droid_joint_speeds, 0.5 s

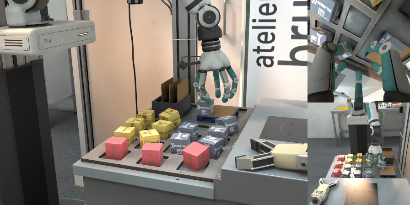R joints -19 49 94 -7 31 -42, 632 186 107, 13 -2 -99, 39 92 3, 68, tips 0 -42 147, 40 -13 147, 25 34 147, -25 34 146, -40 -13 147. Torso joints 694. Base. Camera 978 -974 446, -43 86 -28, 90 43 -4

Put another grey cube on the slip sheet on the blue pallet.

[0.11, 0.13, -0.10, -0.23, -0.12, 0.57, 0.57, 0.000, 0.000, 0.000, 0.000, 0.000, 0.000, 0.000, 0.000, 0.000, 0.000, 0.000, 0.000, 0.000, 0.000, 0.000, 0.000, 0.000, 0.000, 0.000]
